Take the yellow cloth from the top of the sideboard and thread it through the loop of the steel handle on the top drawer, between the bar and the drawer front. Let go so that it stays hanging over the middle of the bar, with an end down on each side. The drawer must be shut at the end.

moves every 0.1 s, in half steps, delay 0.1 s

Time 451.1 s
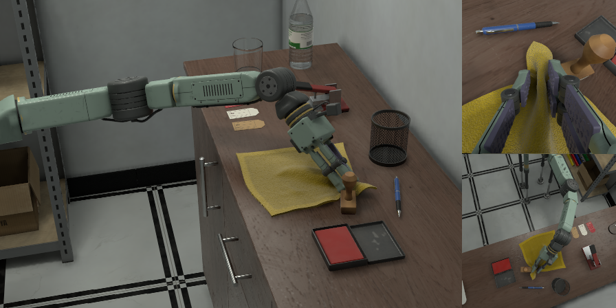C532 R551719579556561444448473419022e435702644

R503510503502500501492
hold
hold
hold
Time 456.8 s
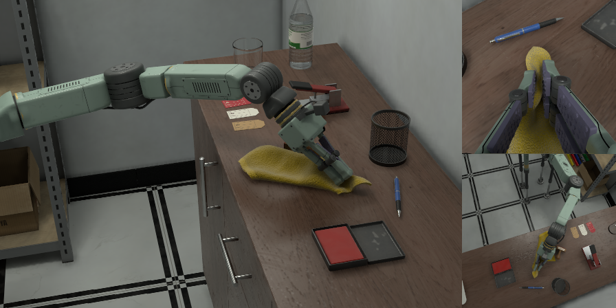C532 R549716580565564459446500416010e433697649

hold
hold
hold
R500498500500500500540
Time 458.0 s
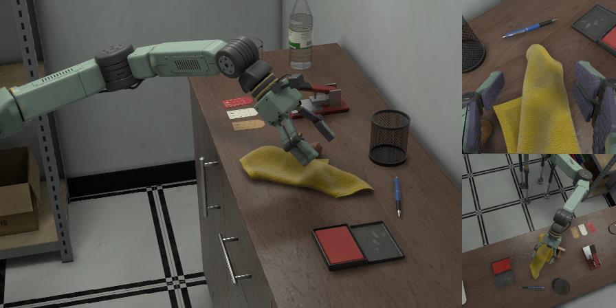C532 R536703589565564459447501415088e427691663

R455476527
R467482519
R485492511499502502500
R495496503
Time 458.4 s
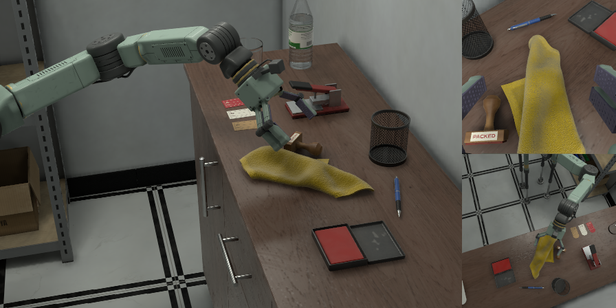C532 R527698594565564460447501415120e421689672

hold
hold
R498520499499504502492
R495542496495508503500
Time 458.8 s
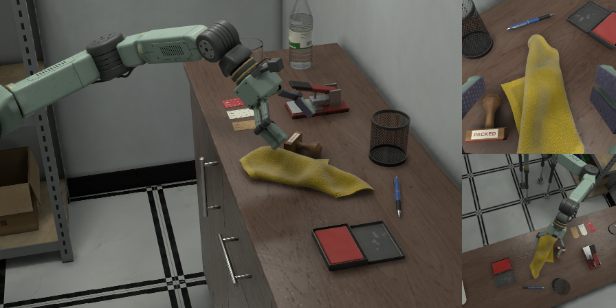C532 R527698594565564459446500416120e421689673

R495566493492512506500
R494574492492514506500
R494570495492512506500
R497556497
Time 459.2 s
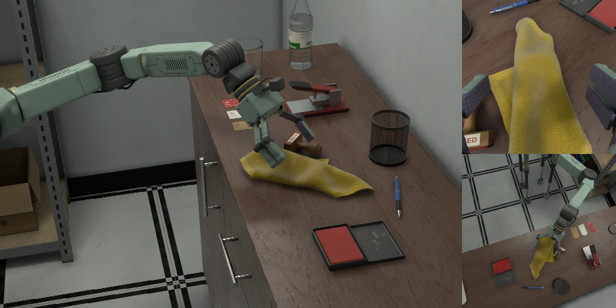C532 R526711593558564450439494421112e421697675

R498538499
R498528499500502500500
R500520500
R500514500499500502488
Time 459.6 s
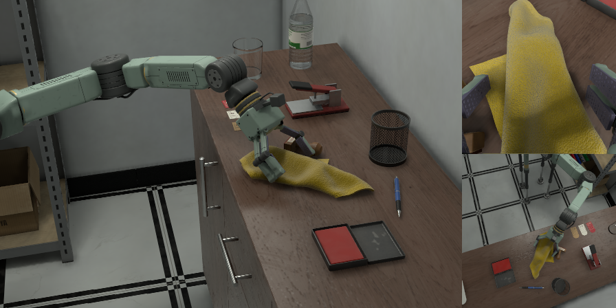C532 R525719593557564448438492422112e421703676

R497504503
R495498506499500502475
R495494506499500502500
R496494505497500503490
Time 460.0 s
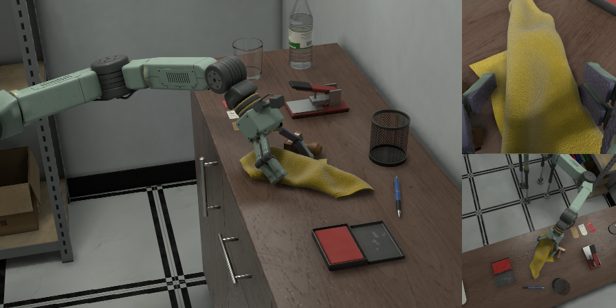C532 R525720593556564448438491422100e420704677

R496494505497500503490
R496496505496500502490
R497496503495500503490
R497496503495500503490
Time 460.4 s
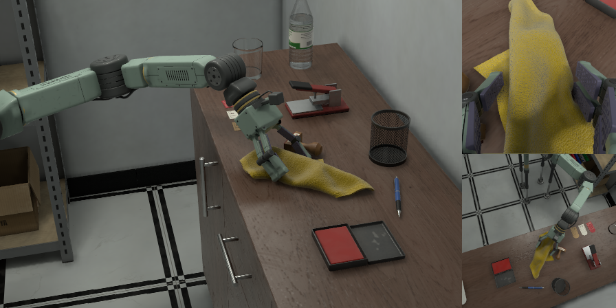C532 R524719594555564446438488422082e420704678

R499496502495500506490
R500498503493500505490
R500498503495500503490
R500498503497500503490
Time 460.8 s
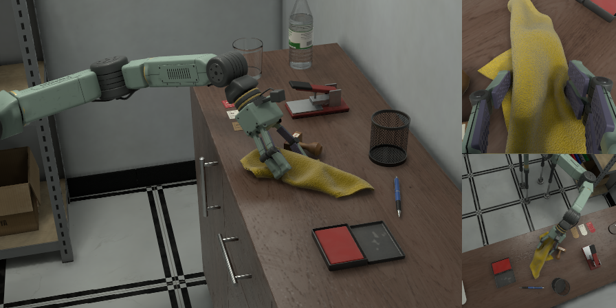C532 R524718595553563444438483423070e420705678

R500498500499500502490
R500498497500500500490
R500498500500500500490
R500498500500500500490
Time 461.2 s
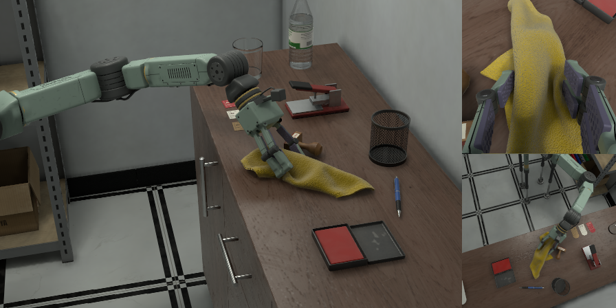C532 R524717595552563443439482423059e420706678

R501498498500500500490
R501500498500500500490
R500500500500500500490
R500500500500500500490
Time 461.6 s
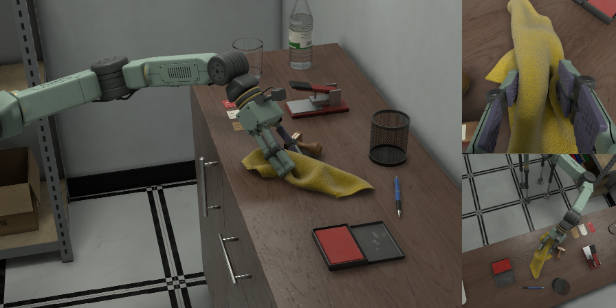C532 R524717595552563443439482423043e420705677

R500500500500500500490
R501500498500500500490
R502500501500500500490
R502500501500500500490
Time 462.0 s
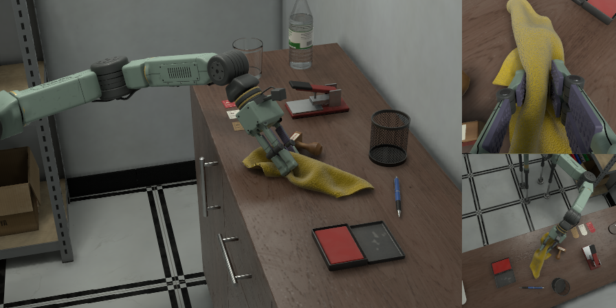C532 R524717595552563443439481423029e420705677

R500500500500500500490
R500500500500500500490
R500500500500500500491
R500500500500500500492
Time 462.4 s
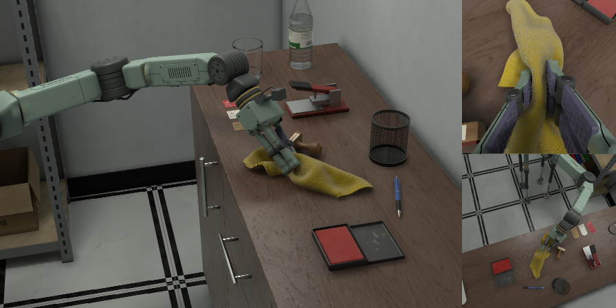C532 R524717595552563443439481423015e420705677

R500502500500500500493
R500502500500500500493
R500502500501500498494
R500500500
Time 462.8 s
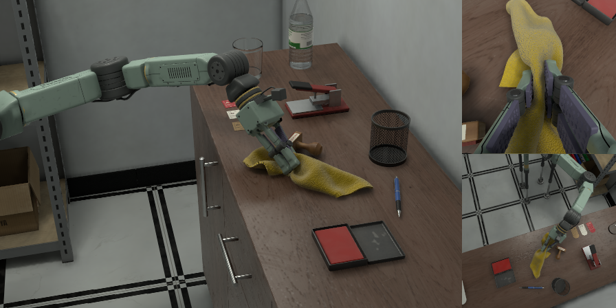C532 R524717595552563443439481423012e420705677

hold
hold
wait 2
R493482496504496498500
R484458491507492495500
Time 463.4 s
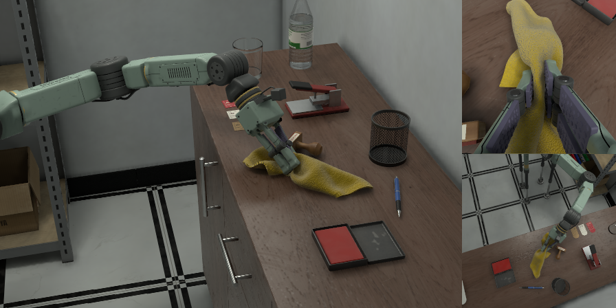C532 R524717595553563443439482423012e420705677

R472430484511486494500e492440503
R463414478515480492500e490422499
R456408475516476490500e490412494
R448408471516472490500
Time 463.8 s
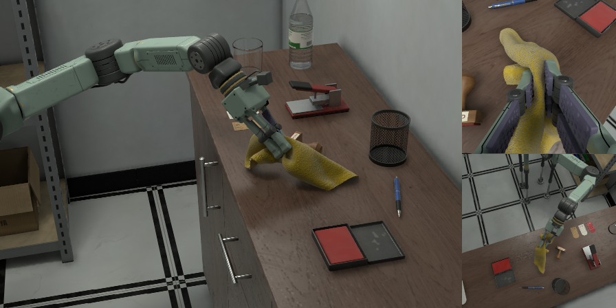C532 R518703591562565455448491415012e418695678

R440436466514470493500
R428460458508466497500
R417486455504464498500e499450470
R414500452501462498500e516478461
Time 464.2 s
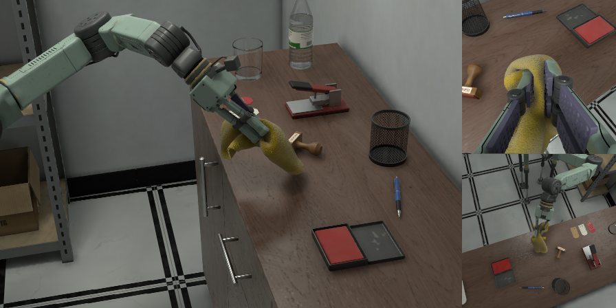C532 R504690584572565475467500406012e415677675

R413508451500462500500e532498448
R410508448500460500500e532484435
R410510451502460501500e526466424
R409510450502462501500
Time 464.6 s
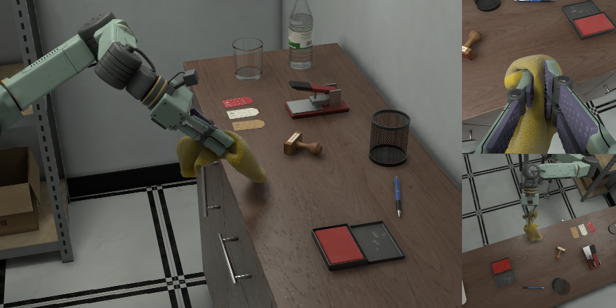C532 R488691575576564491489500401011e420673666

R413510451500464503500
R423508457499468502500
R440508466499474502500
R456506478502482501500
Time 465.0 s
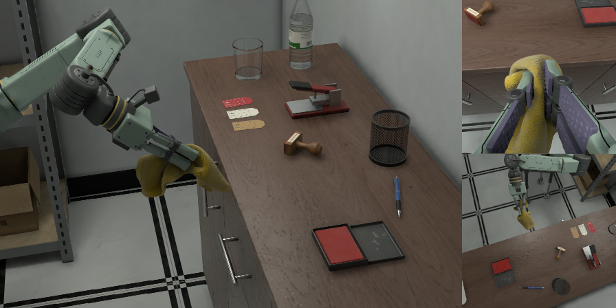C532 R471693566576564510513500401011e423665649

R476502487502490501500
hold
hold
hold
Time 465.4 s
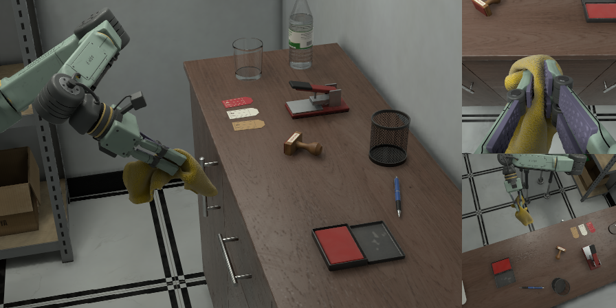C532 R465694562575564516520501402011e423663643

R500500500500496500500
hold
hold
hold
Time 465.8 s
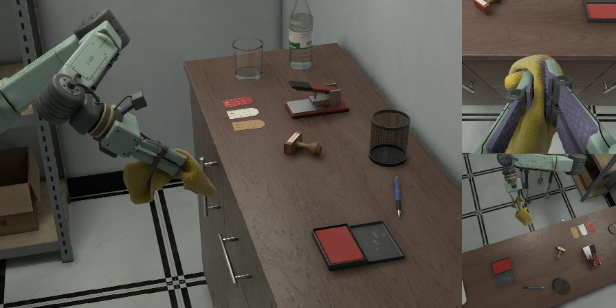C532 R465694562575564517521501402011e423663642

hold
hold
hold
hold
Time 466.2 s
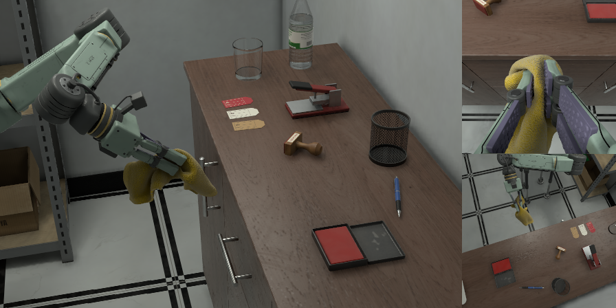C532 R465694562575564517521501402011e423663642

hold
hold
hold
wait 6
R506518500
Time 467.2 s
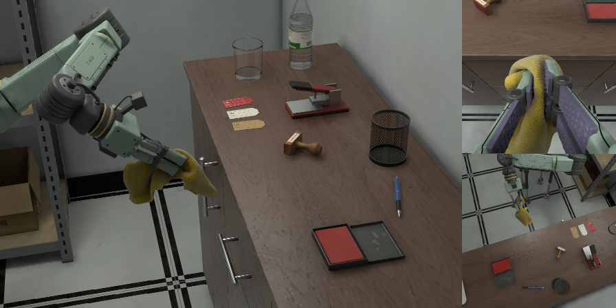C532 R465694562575564517521501402011e423663642

R513536498499498502500
R522558496
R528570495497498503500
R532580494
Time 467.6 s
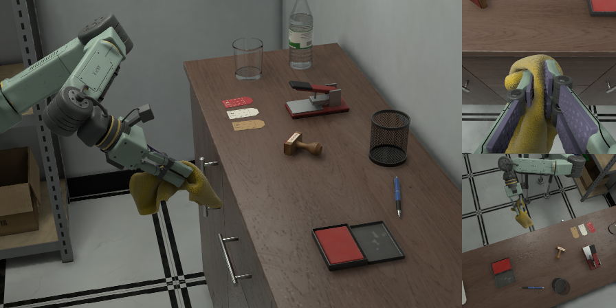C532 R467700562574565517521501402011e425665642

R532582494499498502500
R532580494499498502500
R532578496497498503500
R534574500
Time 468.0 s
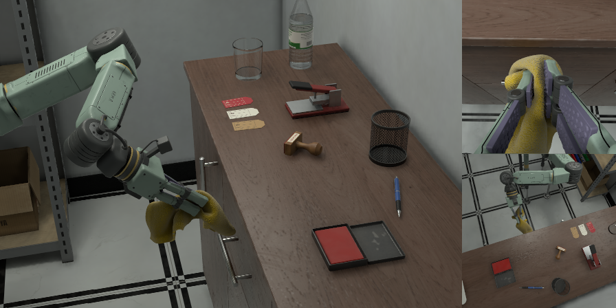C532 R474717561573566516522500402011e429673641

R533564505499498502500
R536556510
R538552512499498502500
R534550513
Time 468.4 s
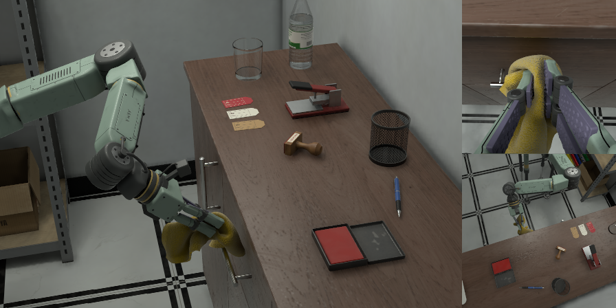C532 R482732562572568516523500403011e431681641

R528552514500500503500
R519550511500500503500
R512550511499498504500
R506542505497498503500
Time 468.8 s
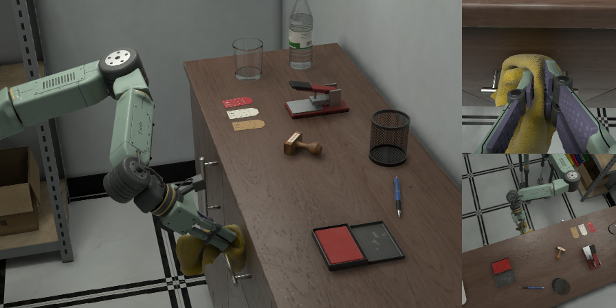C532 R487741564571569516522500402011e433686643

R502536504
R499528502499498502500
R498520499500498503500
hold
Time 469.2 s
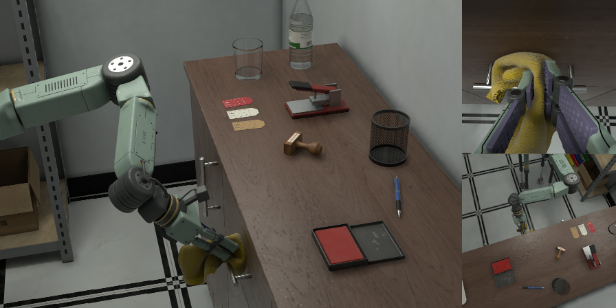C532 R487749565569570516523499403011e433691644

hold
hold
R497482500500504497500
R494460498501510496500
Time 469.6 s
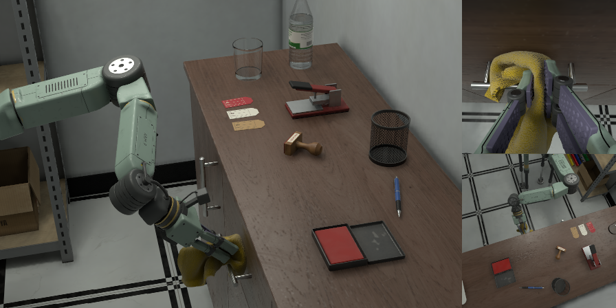C532 R487750564569571516522500402011e434691643

R491434495500518494500
R488418492501524493500
R482412493501528490500
R475412492499530489500
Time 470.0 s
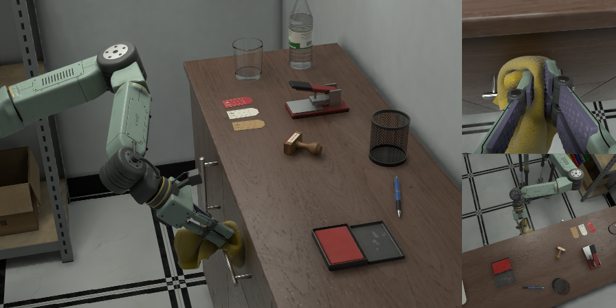C532 R485736563574567506508500400011e431685648

R473422492499530489500
R473428492501528490500
R477444493499522492500
R482460493500516494500
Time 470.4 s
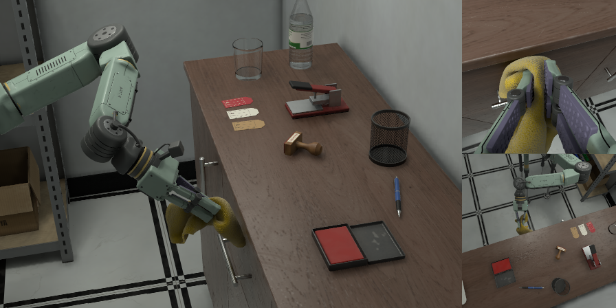C532 R480720562578562491489500401011e426677656

R491480498500510497500
hold
hold
R500502500500502500500
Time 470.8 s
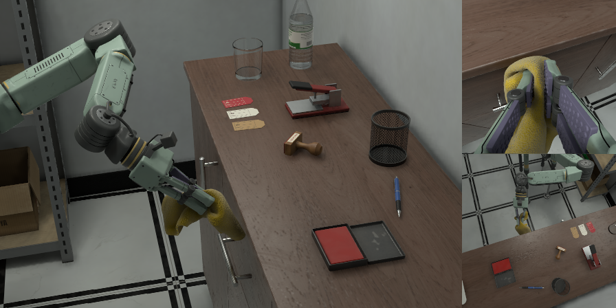C532 R478717561579560487484500401011e424676660

R500500500
hold
R501500498500502500500
hold
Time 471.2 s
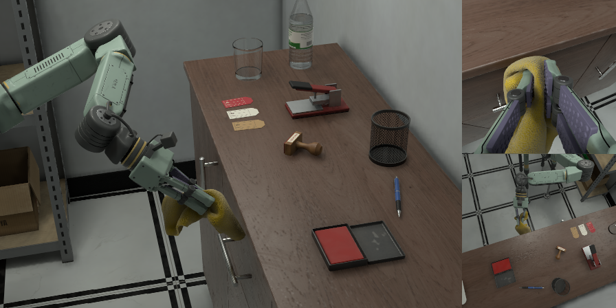C532 R478717561579560487484500401011e424676660

R500500500
hold
hold
hold
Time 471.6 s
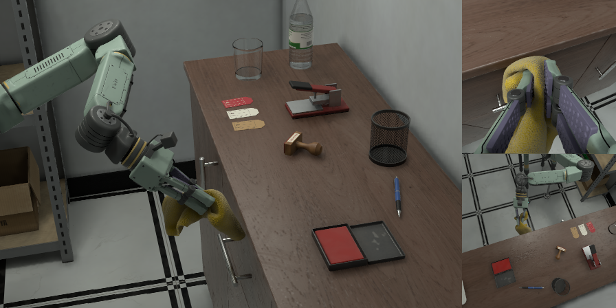C532 R478717561579560486483500401011e424676660

hold
hold
hold
hold
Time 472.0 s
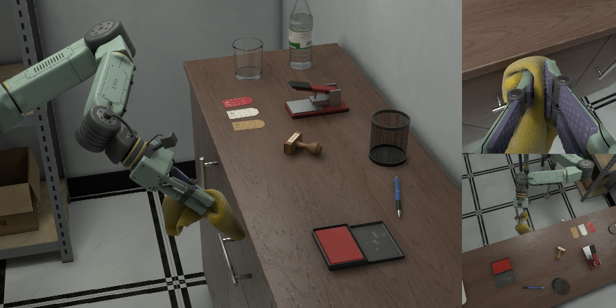C532 R478717561579560487483500401011e424676660

hold
hold
hold
hold
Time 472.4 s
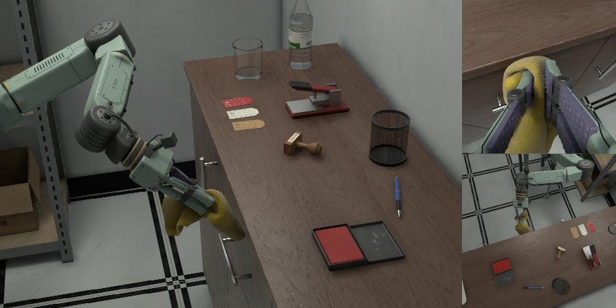C532 R478717561579560487483500401011e424676660

hold
hold
hold
hold
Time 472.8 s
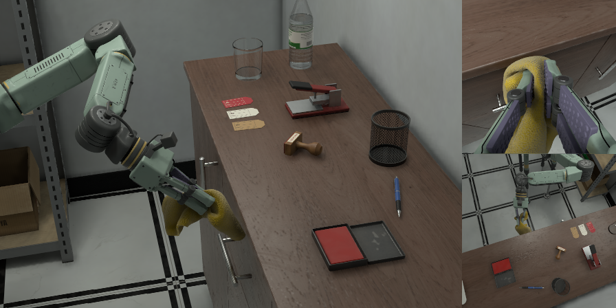C532 R478717561579560487483500401011e424676660

hold
hold
hold
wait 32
R505504504500510500500
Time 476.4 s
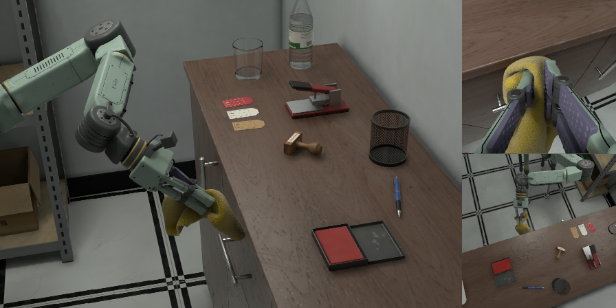C532 R478717561579560487483500401011e424676660

R509508508500518497500
R514510512498526496500
R517512514498532493500
R514512515500528494500
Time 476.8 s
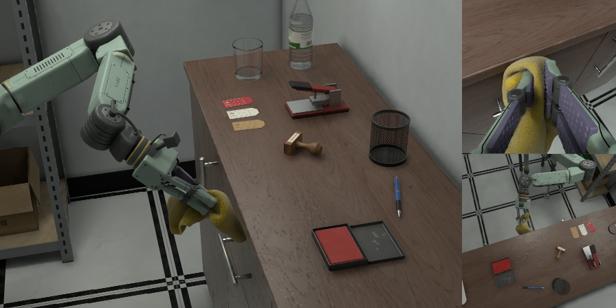C532 R480718563578559479474500403011e422679665

R509508511498520496500
R505504504
R502502501500504500500
hold
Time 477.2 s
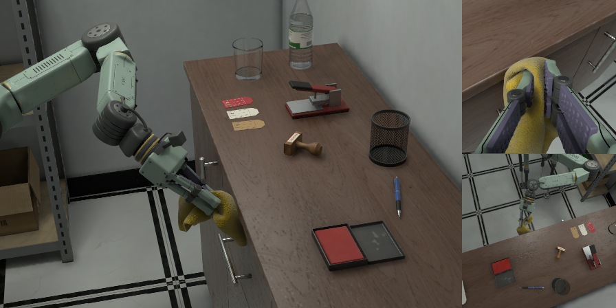C532 R482720565576556468461500408011e419683674

hold
R500500500500502500500
hold
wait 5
R503508500500502497500
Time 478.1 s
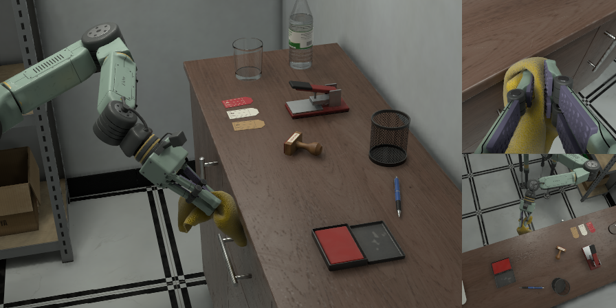C532 R482720565576556467461500408011e419683674

R504520501497502495500e499512507
R507536501495504493500
R511544502497502495500
R516550503500500497500
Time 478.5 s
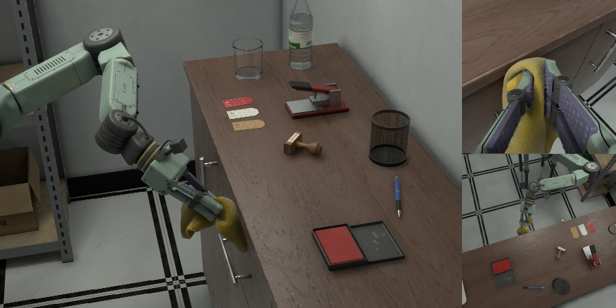C532 R483724565578553466460500408011e419686675

R516552503503496503500
R513550503503492508500
R511550502504486514500e519508472
R510550504505478518500e525504459
